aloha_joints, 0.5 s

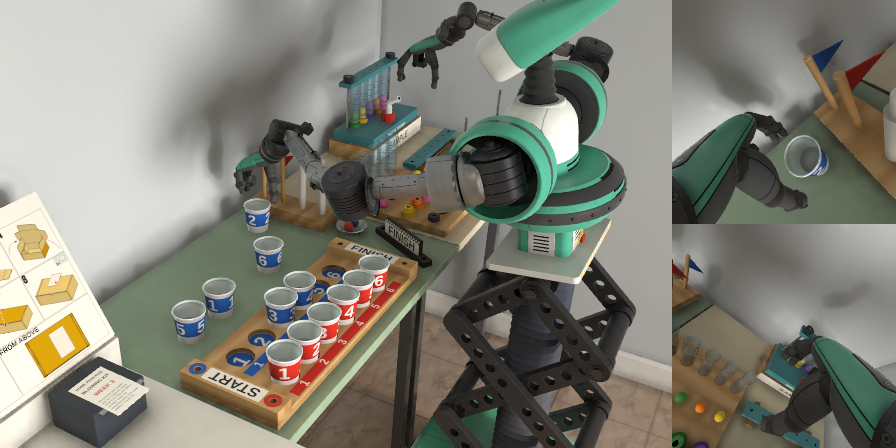R joints 52 93 -29 110 84 -66 20, 491 -423 308, 6 -1 -100, 100 0 6, 82, tips 15 -1 124, 24 95 125, 6 95 126, -10 41 66, -22 39 60. L joints 78 14 -70 57 44 -61 37, 697 51 111, 0 1 -100, -99 13 0, 82, tips 15 2 125, 24 -95 125, 6 -95 126, -10 -40 66, -22 -39 59. Torso joints 238. Base. Camera -322 1481 998, 42 -76 -49, -87 -50 2
[1.361, 0.249, -1.218, 1.003, 0.775, -1.073, 0.650, 0.85, 0.015, 0.002, 0.125, 0.024, -0.095, 0.125, 0.006, -0.095, 0.126, -0.010, -0.040, 0.066, -0.022, -0.039, 0.059, 0.906, 1.620, -0.498, 1.920, 1.462, -1.155, 0.354, 0.85, 0.015, -0.001, 0.124, 0.024, 0.095, 0.125, 0.006, 0.095, 0.126, -0.010, 0.041, 0.066, -0.022, 0.039, 0.060, 0.238, 0.000, 0.000, 0.000]

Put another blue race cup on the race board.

[1.384, 0.155, -1.214, 0.851, 0.773, -1.025, 0.612, 0.85, 0.015, 0.002, 0.125, 0.024, -0.095, 0.125, 0.006, -0.095, 0.125, -0.010, -0.040, 0.066, -0.021, -0.039, 0.059, 0.906, 1.620, -0.499, 1.918, 1.465, -1.152, 0.351, 0.86, 0.015, -0.001, 0.124, 0.024, 0.095, 0.126, 0.006, 0.095, 0.126, -0.010, 0.041, 0.065, -0.021, 0.039, 0.060, 0.238, 0.000, 0.000, 0.000]
